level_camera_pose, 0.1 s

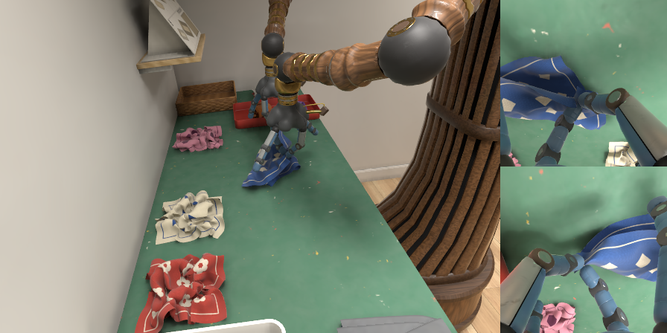R 37 540 1197, -5 100 -4, -63 -6 -78, 0, tips 0 -13 176, 116 0 177, 0 6 172, -116 0 177. L 68 546 945, -4 100 3, 70 5 -71, 0, tips 0 3 175, 145 0 158, 0 -16 175, -146 0 158. Base. Camera 644, -5 52 85, 99 10 0
R509635549495600496437494422000t500500500i500500500m500500500r500500500 L517636486496600503570505429000t500500500i500500500m500500500r500500500 B500500500

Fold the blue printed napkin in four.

R512632549496600495441493419000t500513491m500485489 L517632485496600505570506429001t500497498m500509495
